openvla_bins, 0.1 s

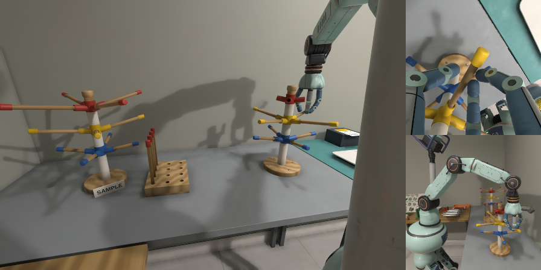R 446 -108 779, 5 94 35, 53 27 -81, 19, tips 0 -30 147, 10 6 147, -9 5 147. Base. Camera 401, -2 -95 -33

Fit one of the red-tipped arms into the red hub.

128 122 124 128 128 128 31 128 128 128 128 128 128 128 128 128 128 128 128
